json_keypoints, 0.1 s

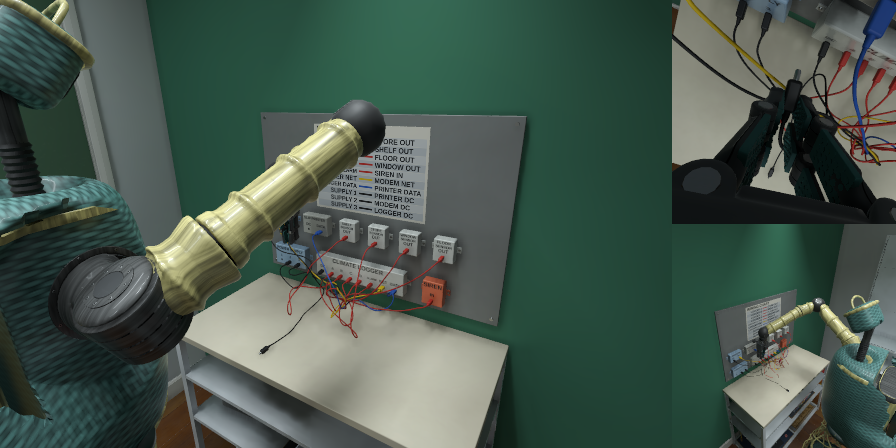R 761 60 287, 17 2 -99, 11 -99 0, 12. Camera -180 -747 766, 79 52 -34, 54 -84 -2
{"arm": {"points": [740.8, 57.3, 404.9, 758.9, 75.4, 286.6, 762.4, 43.7, 286.6]}}

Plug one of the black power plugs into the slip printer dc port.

{"arm": {"points": [765.7, 61.6, 402.9, 789.6, 71.9, 285.3, 790.0, 51.9, 285.3]}}
